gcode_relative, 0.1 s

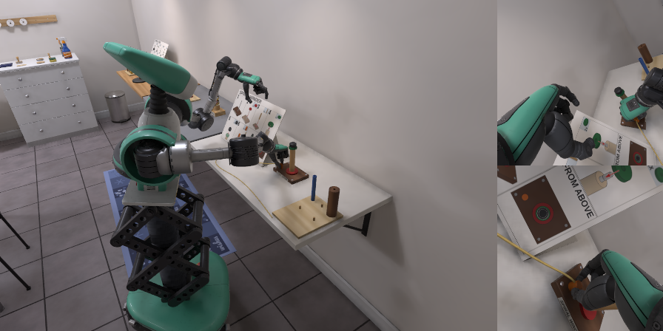R 528 190 41, 29 -6 -96, 58 81 12, 3, tips 15 35 124, 15 61 125, 7 45 63, -10 43 56, -22 42 51. L 442 303 331, 31 -8 -95, -86 40 -31, 43, tips 15 -7 120, 15 -87 121, 6 -43 75, -10 -40 66, -21 -39 60. Base. Camera 299 -1115 840, 5 85 -52, 100 -8 -4

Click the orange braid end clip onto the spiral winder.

T1 G91 G1 X0.1 Y0.2 Z-1.1 A0.0 B0.0 C0.0 S0.0
T2 G91 G1 X0.0 Y0.0 Z0.0 A0.0 B0.0 C0.0 S44.0
